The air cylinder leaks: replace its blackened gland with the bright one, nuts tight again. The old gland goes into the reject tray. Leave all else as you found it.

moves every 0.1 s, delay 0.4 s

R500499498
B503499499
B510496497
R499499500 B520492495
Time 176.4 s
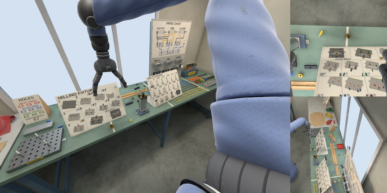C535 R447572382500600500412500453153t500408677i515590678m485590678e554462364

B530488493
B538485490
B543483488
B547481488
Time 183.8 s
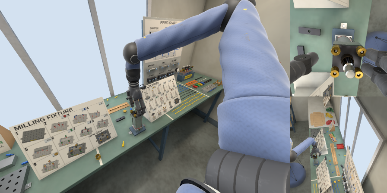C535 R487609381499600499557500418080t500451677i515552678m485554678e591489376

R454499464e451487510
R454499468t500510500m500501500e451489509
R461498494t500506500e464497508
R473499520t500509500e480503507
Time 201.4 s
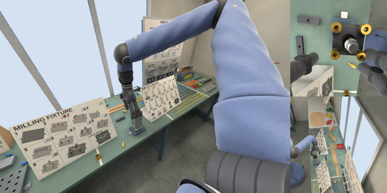C535 R479609374500600499557499418080t500451677i515551678m485557679e581485377

R497498463i500499500e497495498
R470498463e467489506
R454499464e451488510
R455499469t500509500e452490509
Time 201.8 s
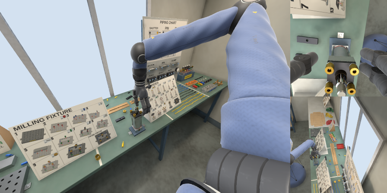C535 R494610376500600500557500418076t500450677i515548678m485549678e596488372

R461499494e464497509
R473499519t500510500e479504508
R501499534t500502500e510509503
R528500534t500499500e537513498
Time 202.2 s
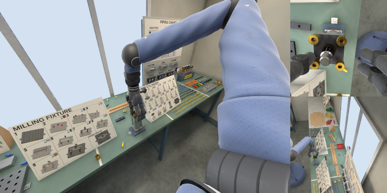C535 R479609364501600501557500418082t500444677i515548678m485548678e579482375

R542499532e550514494
R545499527e548513492
R537498504i500490500e540509491
R525498476i500496500e528504492
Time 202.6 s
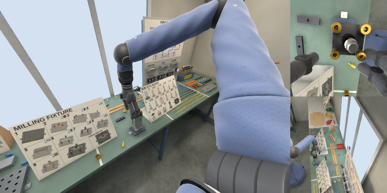C535 R479609374500600499557499418079t500452677i515551678m485556679e581484377

R497498463i500499500e497496499
R471498464e468490506
R455499464e451487510
R455500469t500508500e451490509
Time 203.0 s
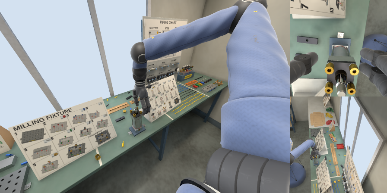C535 R493609376499600500557500418075t500451677i515548678m485549678e596488372

R460499494e463497508
R473499520t500509500e480504507
R501499534t500502500e511509503
R529499532t500499500e538512498
